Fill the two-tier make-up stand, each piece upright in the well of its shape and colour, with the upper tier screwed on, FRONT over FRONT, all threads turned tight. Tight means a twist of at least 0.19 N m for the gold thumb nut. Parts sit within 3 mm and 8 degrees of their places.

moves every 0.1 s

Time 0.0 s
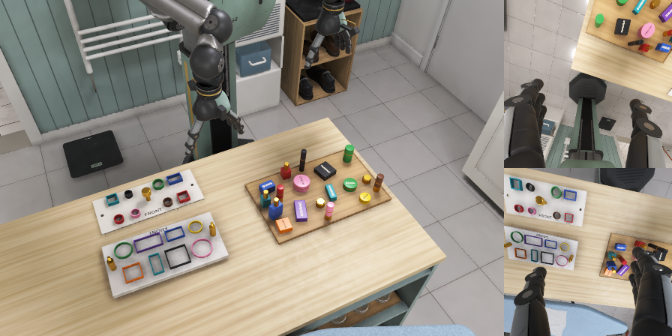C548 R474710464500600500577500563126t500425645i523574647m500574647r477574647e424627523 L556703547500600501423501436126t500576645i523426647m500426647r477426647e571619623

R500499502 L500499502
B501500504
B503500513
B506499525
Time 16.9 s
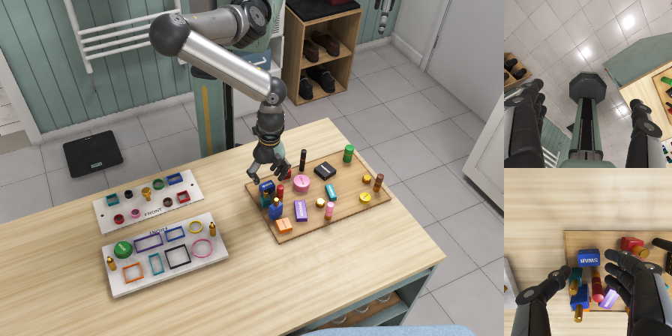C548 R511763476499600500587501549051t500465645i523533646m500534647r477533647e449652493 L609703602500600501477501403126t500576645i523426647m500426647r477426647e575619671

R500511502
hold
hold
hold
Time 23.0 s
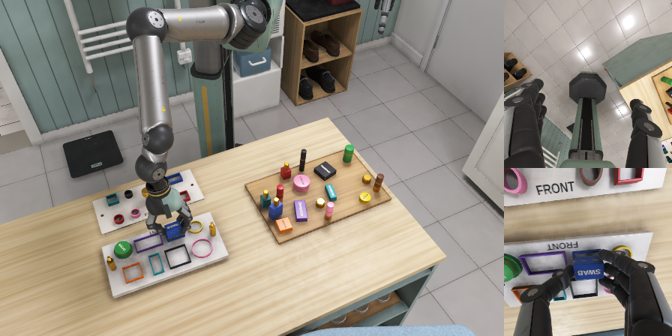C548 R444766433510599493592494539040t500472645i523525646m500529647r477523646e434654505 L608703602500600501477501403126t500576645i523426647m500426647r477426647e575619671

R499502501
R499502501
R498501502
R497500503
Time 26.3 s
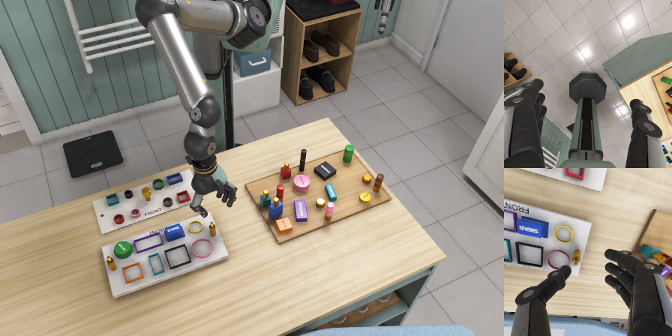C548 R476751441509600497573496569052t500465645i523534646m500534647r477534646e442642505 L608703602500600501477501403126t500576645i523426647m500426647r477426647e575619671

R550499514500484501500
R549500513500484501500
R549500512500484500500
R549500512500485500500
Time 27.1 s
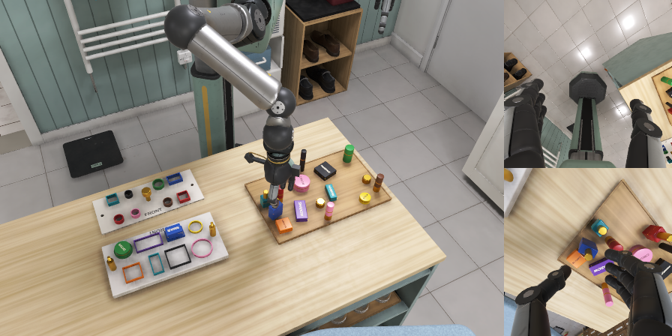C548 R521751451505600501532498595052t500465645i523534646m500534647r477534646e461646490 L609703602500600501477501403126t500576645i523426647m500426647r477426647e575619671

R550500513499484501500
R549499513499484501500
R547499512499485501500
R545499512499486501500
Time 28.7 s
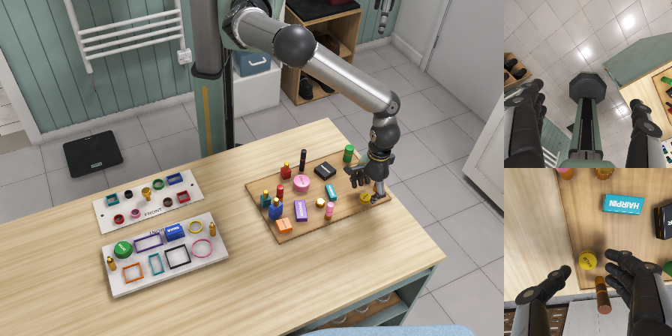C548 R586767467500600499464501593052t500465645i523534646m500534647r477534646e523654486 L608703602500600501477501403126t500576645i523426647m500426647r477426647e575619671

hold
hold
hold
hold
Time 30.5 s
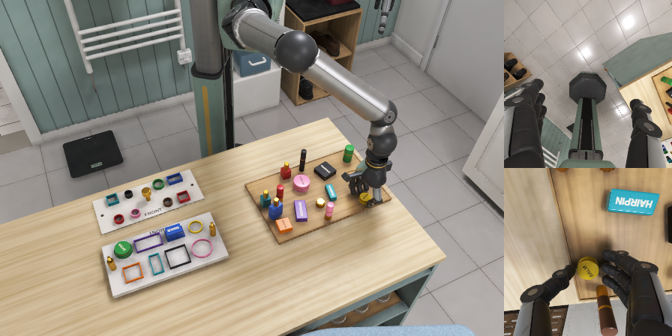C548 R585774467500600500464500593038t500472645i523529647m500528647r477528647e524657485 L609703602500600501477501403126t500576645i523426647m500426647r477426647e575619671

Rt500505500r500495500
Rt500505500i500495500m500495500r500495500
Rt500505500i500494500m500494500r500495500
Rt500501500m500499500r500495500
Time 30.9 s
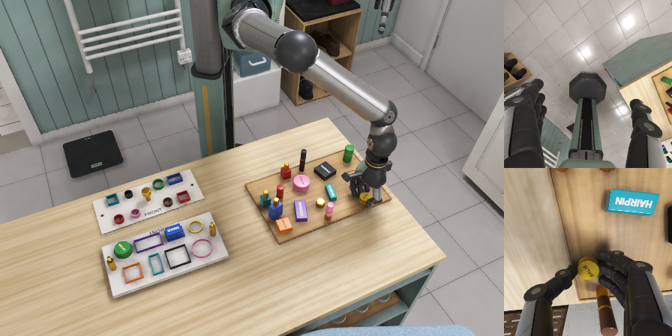C548 R585774467500600500464500593030t500476645i523522647m500524647r477522646e524657485 L608703602500600501477501403126t500576645i523426647m500426647r477426647e575619671

Rt500504499i500498499m500497499r500499500
Rt500509497i500497499m500494498r500498499
Rt500513495i500496498m500492497r500497498
Rt500512496
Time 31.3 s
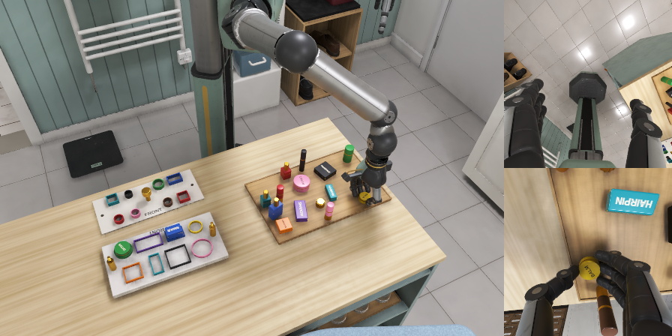C548 R585774467500600500464500593028t500479644i523518645m500525647r477519645e524657485 L609703602500600501477501403126t500576645i523426647m500426647r477426647e575619671

Rt500511496i500496499m500489497r500496499
R499496502t500509498m500487497
R499484501m500486497
R497470500m500485496
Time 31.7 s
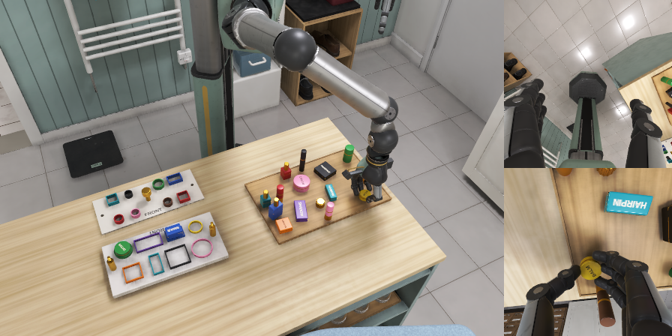C548 R585769466501600500464500593027t500481644i523515645m500526647r477516645e523656485 L609703602500600501477501403126t500576645i523426647m500426647r477426647e575619671

R487459499500501500500i500499500r500499500
R476455497500502500500t500507497m500488497
R463465493500503500500t500506499i500501501m500489498r500501501
R452477491500503500500t500504499
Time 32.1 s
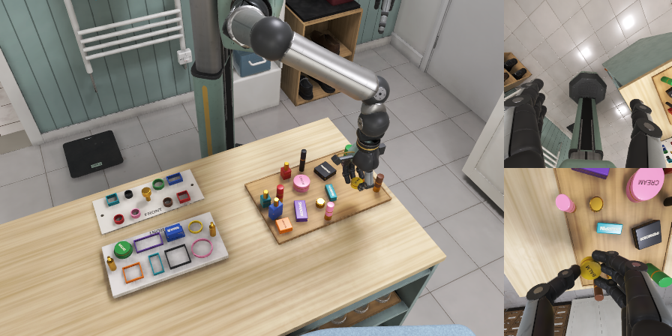C548 R573753464501600500467500594028t500480644i523515645m500526648r477516645e509648484 L608703602500600501477501403126t500576645i523426647m500426647r477426647e575619671

R446489489500504501500t500503499i500502501m500490498r500502501
R445495489500504501500t500503499m500491498r500502501
R446497490500503501500t500502500i500503501m500492498r500502501e457499501
R445497490500504501500t500502499r500502500e460492507
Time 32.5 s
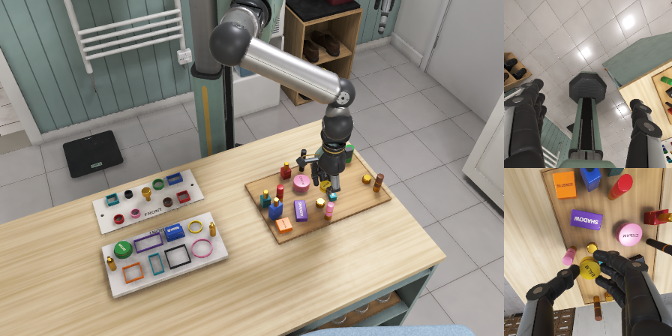C548 R549751458501600500472500596029t500479645i523517646m500525648r477518646e486650482 L608703602500600501477501403126t500576645i523426647m500426647r477426647e575619671

R445496490500504501500t500501499m500493498r500502500e462489511
R445497490500504501500t500501499i500502500r500502500e464491512
R444497489500504501500t500503499i500501500m500493498e465491514
R444498489500504501500t500506499i500499500m500491498r500499500
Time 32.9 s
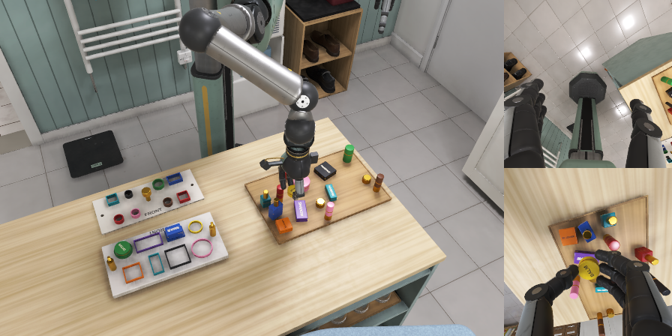C548 R526750453501600500478500597029t500477645i523519646m500524647r477520646e468645488 L608703602500600501477501403126t500576645i523426647m500426647r477426647e575619671

R446497490500504501500t500510497i500497498m500490497r500497499
R446497490500504501500t500512496i500496498m500489497r500496499
R446497490500504500500t500510497i500497499
R446496490500504500500t500508498i500499500m500490498r500499500
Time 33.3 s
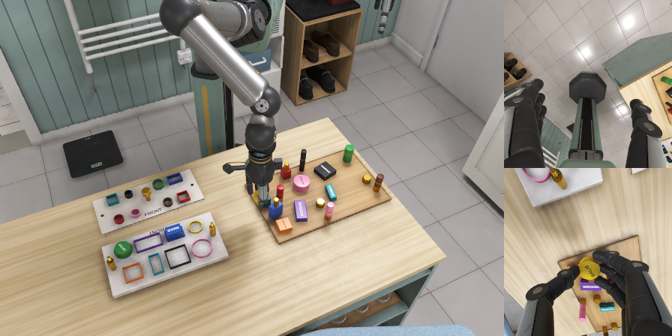C548 R502749448500600500484500599027t500479645i523516645m500525647r477516645e457640496 L609703602500600501477501403126t500576645i523426647m500426647r477426647e575619671

R446496490500504501500t500507498
R445497489499504501500t500506498i500501500m500490497r500501500
R445497489499504500500t500504499m500491498
R447498490500504500500t500503499i500502501r500502501
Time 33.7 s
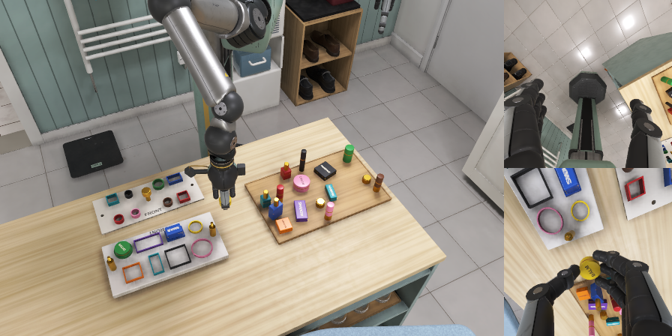C548 R478748443500600500490500599028t500479645i523516645m500525648r477517645e450637503 L608703602500600501477501403126t500576645i523426647m500426647r477426647e575619671

R448506490500503500500
R452517491500503501500
R466530494m500492498r500501500
R480536496499502500500i500501500
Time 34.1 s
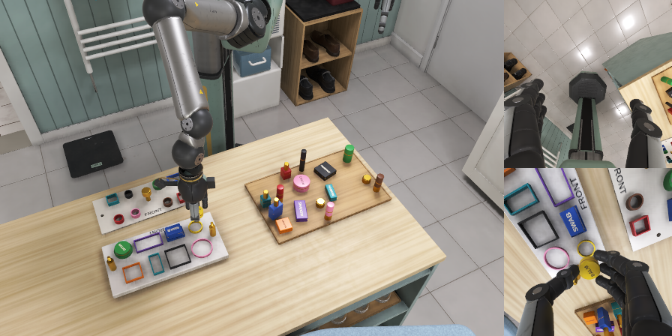C548 R460758439500600501493499600028t500478645i523518646m500524648r477518646e446641502 L608703602500600501477501403126t500576645i523426647m500426647r477426647e575619671

R490532499499501500500
R496522500m500492498
R499510502m500491497
R500503502t500505499i500499500
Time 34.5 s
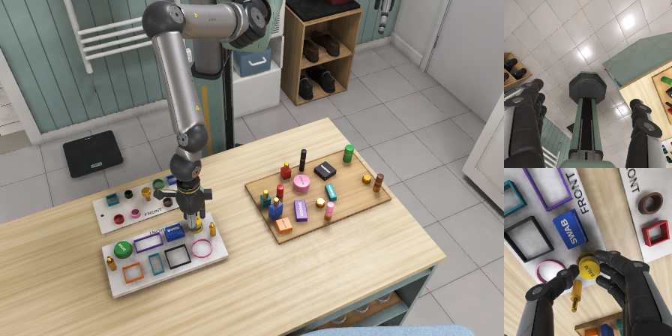C548 R458767439500600500494500600028t500478645i523518646m500524647r477519646e446647499 L609703602500600501477501403126t500576645i523426647m500426647r477426647e575619671

Rr500499500
Rt500506499m500491498
Rt500507498
Rt500506498m500492498
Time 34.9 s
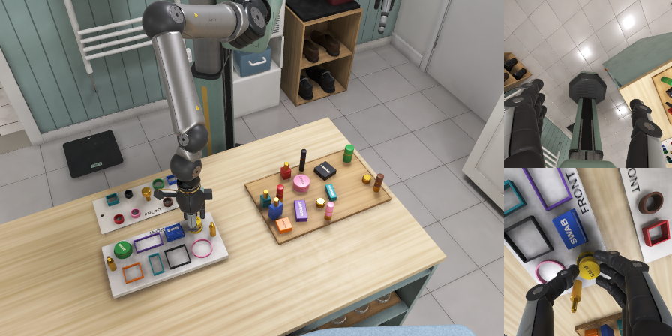C548 R458767439500600500494500600028t500478645i523517646m500524647r477518646e446647499 L608703602500600501477501403126t500576645i523426647m500426647r477426647e575619671

Rt500504499i500501500m500492498r500501500
Rt500503499m500493498
hold
hold
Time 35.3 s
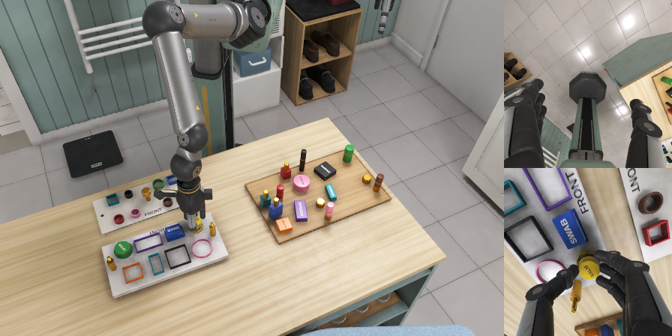C548 R459767439499600500494500600028t500478645i523518646m500524647r477519646e446647499 L608703602500600501477501403126t500576645i523426647m500426647r477426647e575619671

Rt500504499m500492498
Rt500505499m500491498
R499500500t500506498i500499500r500499500
hold
R499501500
R499501500m500492498
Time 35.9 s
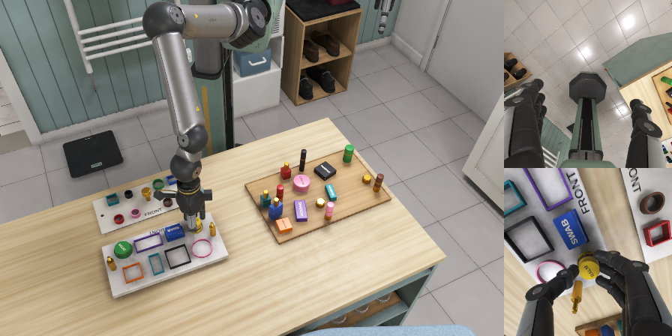C548 R458767438499600500494500600028t500478645i523518646m500524647r477518646e446647498 L608703602500600501477501403126t500576645i523426647m500426647r477426647e575619671

R499502501t500505499
R500503501i500501500m500493498r500501500
R500503501t500504499
R499502501
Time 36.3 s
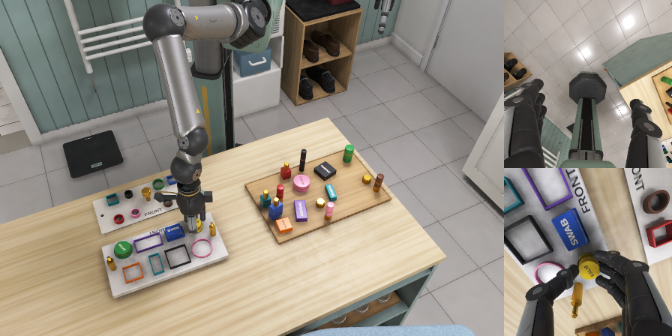C548 R459769438500600500494500600028t500478645i523518646m500524647r477519646e446648498 L608703602500600501477501403126t500576645i523426647m500426647r477426647e575619671

hold
Rm500492498
R499499502
hold
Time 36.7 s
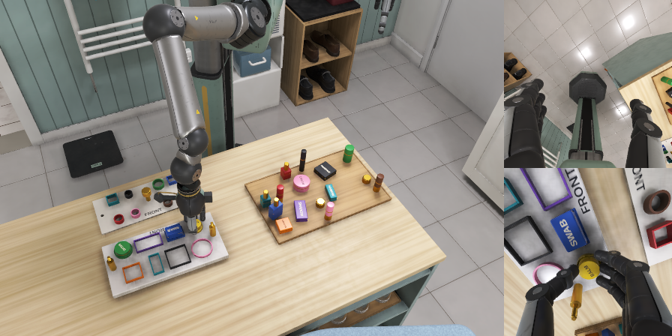C548 R458769438499600500494500600028t500478645i523518646m500524647r477519646e446648498 L608703602500600501477501403126t500576645i523426647m500426647r477426647e575619671

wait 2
Rt500503499m500495499
Rt500501500m500499500
Rt500499500m500501500
Ri500501500r500501500
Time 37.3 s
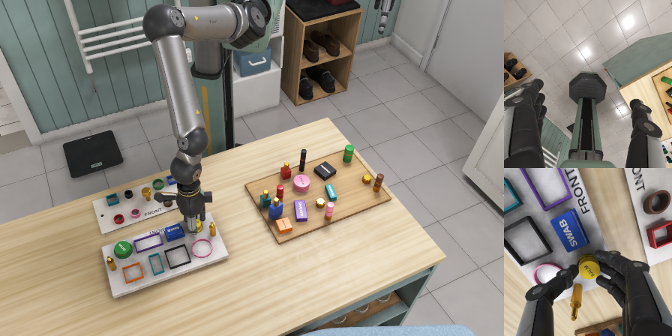C548 R458769438499600500494500600031t500477645i523518646m500525648r477519646e446648498 L608703602500600501477501403126t500576645i523426647m500426647r477426647e575619671

Rt500498500i500502500m500501500r500502500
Ri500503500m500501500r500503500
Rt500495500i500505500m500504500r500505500
Rt500493499i500508500m500506499r500508500
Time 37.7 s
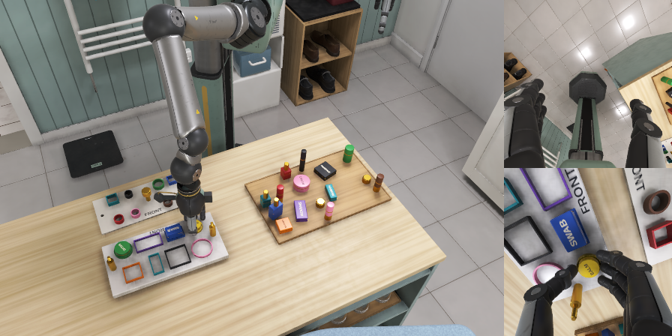C548 R458769438499600500494500600036t500474646i523522646m500528648r477523646e446648498 L608703602500600501477501403126t500576645i523426647m500426647r477426647e575619671

Ri500508500m500504499
Rm500501499
Rt500498500
Rm500499500
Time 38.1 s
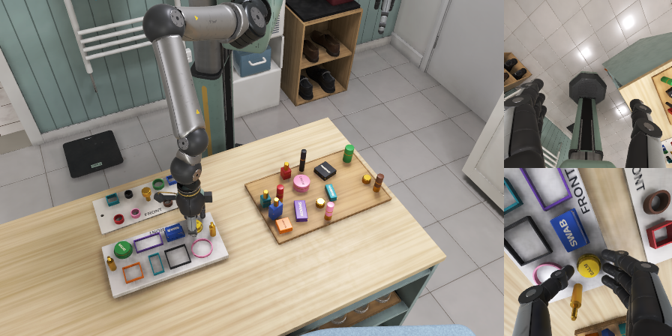C548 R458769438499600500494500600043t500469645i523529646m500530647r477528646e446648498 L608703602500600501477501403126t500576645i523426647m500426647r477426647e575619671

R500493501
R500479501
R505466503500503500500
R515459507500507500500
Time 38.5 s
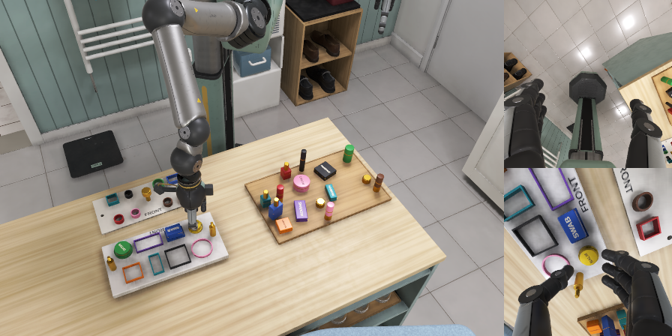C548 R460759439499600500497500600043t500469645i523529646m500529647r477528646e446644501 L608703602500600501477501403126t500576645i523426647m500426647r477426647e575619671

R527463511501511500500
R538477514501515499500
R543492515500517500500
R544498515500518500500
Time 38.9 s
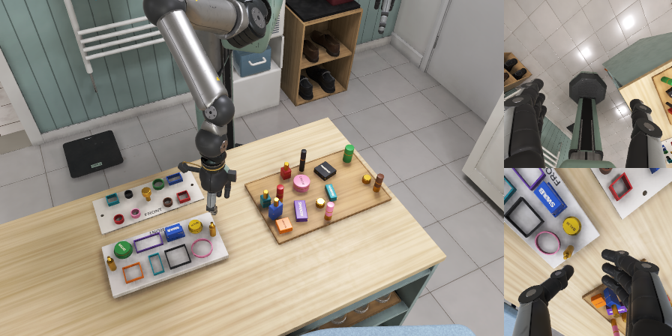C548 R478751445499600500521500598043t500469645i523529646m500529647r477528646e447639503 L609703602500600501477501403126t500576645i523426647m500426647r477426647e575619671

R545500515500519500500
R544500516500518500500
R545499517500518499500
R545499516500518499500
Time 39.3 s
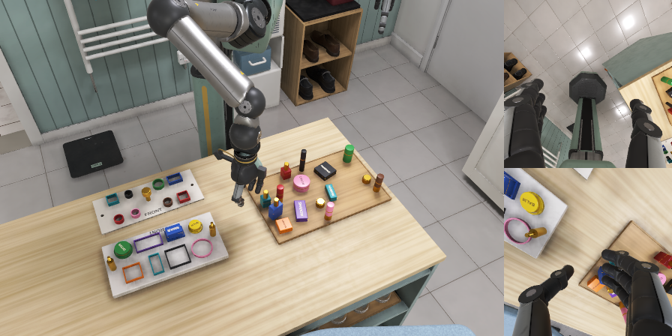C548 R498751451500600500547500588043t500469645i523529646m500529647r477528646e449643499 L608703602500600501477501403126t500576645i523426647m500426647r477426647e575619671

R545500516500519500500
R544500516500518500500
R545500516500518500500
R544500516500518500500
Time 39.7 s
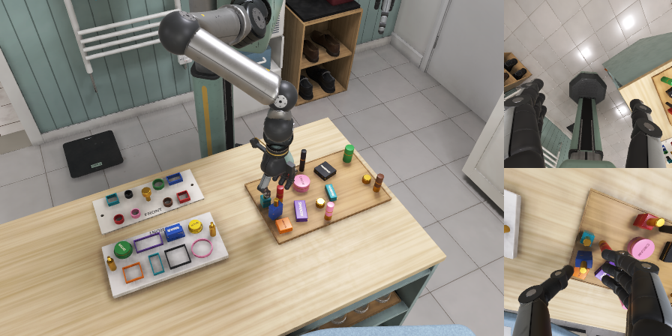C548 R518752458500600500570501572043t500469645i523529646m500529647r477528646e456649491 L609703602500600501477501403126t500576645i523426647m500426647r477426647e575619671

R544500516500519500500e525517480
R545499516500519499500e533509483
R544499515500518499500e537501487
R544500516500518500500e538502488
